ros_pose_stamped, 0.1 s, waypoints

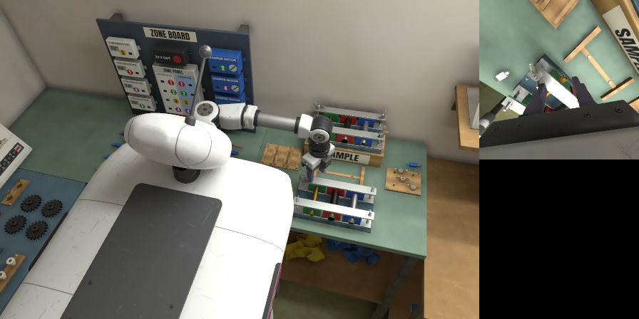R 609 -219 937, 1 0 -100, 85 -53 1, 50. Base. Camera -246 -286 2034, 60 24 -76, 29 -95 -8
pose: {position: {x: 0.6087, y: -0.2192, z: 0.9368}, orientation: {x: 0.875, y: 0.483, z: 0.003, w: 0.003}}
gripper: {position: 0.0499}
base: {forward: 0.0000, left: 0.0000, turn_left: 0.000}

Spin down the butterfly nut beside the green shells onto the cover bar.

pose: {position: {x: 0.6087, y: -0.2191, z: 0.9458}, orientation: {x: 0.873, y: 0.487, z: -0.001, w: 0.002}}
gripper: {position: 0.0501}
base: {forward: -0.0001, left: 0.0000, turn_left: 0.000}
